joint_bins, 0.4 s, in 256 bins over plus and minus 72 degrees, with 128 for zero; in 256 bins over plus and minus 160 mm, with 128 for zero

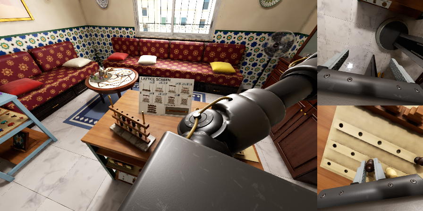R joints 61 135 -139 117 -3 -6 -85, -47 -631 828, 21 -17 -96, -64 -77 0, 20. L joints 140 8 -122 129 -42 25 130, 376 87 1078, 0 0 -100, -97 -22 0, 110. Torso joints 736. Base. Head -62 40. Camera 90 -75 1442, 36 -68 -64, -88 -47 0

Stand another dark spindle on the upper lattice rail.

123 130 132 131 127 129 129 0 128 128 128 128 128 128 128 255 128 128 128 128 128 128
